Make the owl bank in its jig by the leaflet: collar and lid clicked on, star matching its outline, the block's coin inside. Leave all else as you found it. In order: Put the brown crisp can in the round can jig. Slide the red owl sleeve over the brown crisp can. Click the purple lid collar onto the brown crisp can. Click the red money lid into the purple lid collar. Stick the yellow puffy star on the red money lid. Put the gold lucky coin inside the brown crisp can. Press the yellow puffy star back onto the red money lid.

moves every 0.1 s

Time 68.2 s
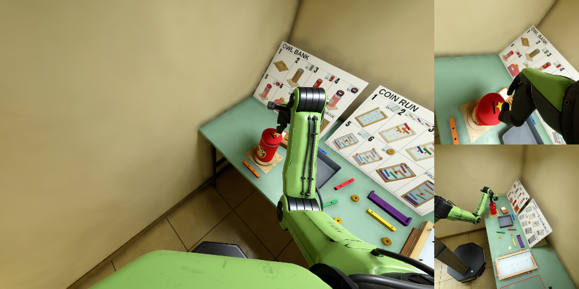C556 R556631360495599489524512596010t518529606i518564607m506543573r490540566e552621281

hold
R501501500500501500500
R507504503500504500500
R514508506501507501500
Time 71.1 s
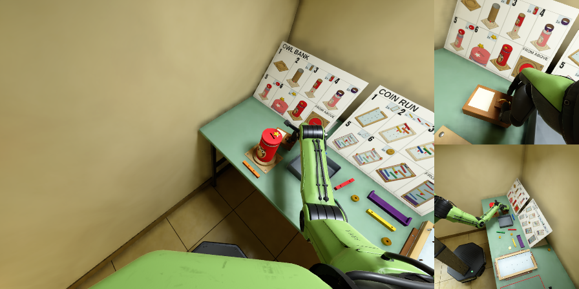C556 R585669376481596519569499572010t518529606i518564607m506543574r490540566e565622275

hold
hold
Rt499504500i500496500
Rt500505500
Ri501495500
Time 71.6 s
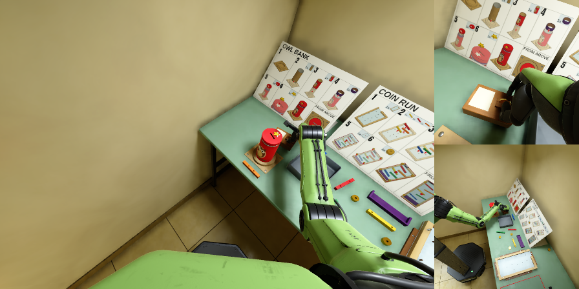C556 R585669376481596519569499572007t517531606i518562608m506543574r490540566e565622276

Ri500495500
Rt500502500i501495500
Ri501495500
Rt500502500i501495500
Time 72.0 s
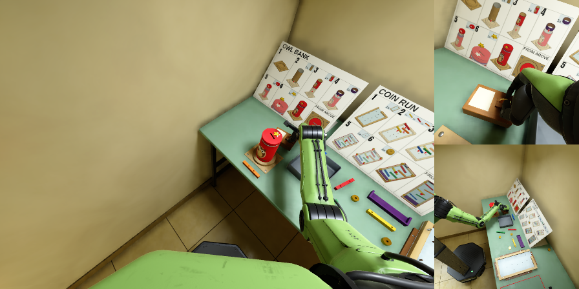C556 R585669376481596519569499572000t518535606i519556608m506543574r490540566e565622275

Rt500503500i500495500
Rt500503500
Rt500503500
Rt500500499i500499499
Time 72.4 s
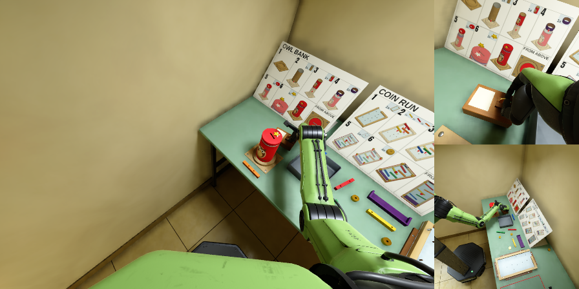C556 R585669376481596519569499572000t518537607i519552608m507543574r490540566e565622275

Rt500502498i501496498m500500498r500500498
Rt500504497i501494496m500500497r500500497
Rm500500497r500500497
Rt501506497i501494497m500500497r500500497
